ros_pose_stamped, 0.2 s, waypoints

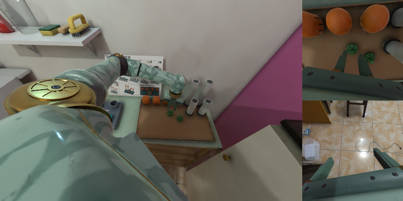R -203 -455 516, -41 -42 -81, -84 51 16, 110. L 472 283 855, -1 -1 -100, 50 -87 0, 30. Base. Head 50 49. Camera 110 60 1388, 43 50 -75, 76 -65 0
right_pose: {position: {x: -0.2031, y: -0.4549, z: 0.5159}, orientation: {x: 0.488, y: -0.816, z: 0.079, w: 0.300}}
right_gripper: {position: 0.1100}
left_pose: {position: {x: 0.4721, y: 0.2826, z: 0.8546}, orientation: {x: 0.966, y: 0.257, z: -0.004, w: 0.002}}
left_gripper: {position: 0.0304}
base: {forward: 0.0000, left: 0.0000, turn_left: 0.000}
head: {pan: 0.867, tilt: 0.851}

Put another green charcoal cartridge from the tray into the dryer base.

left_pose: {position: {x: 0.4709, y: 0.2826, z: 0.8402}, orientation: {x: 0.966, y: 0.257, z: -0.004, w: 0.002}}
base: {forward: 0.0001, left: 0.0000, turn_left: 0.000}
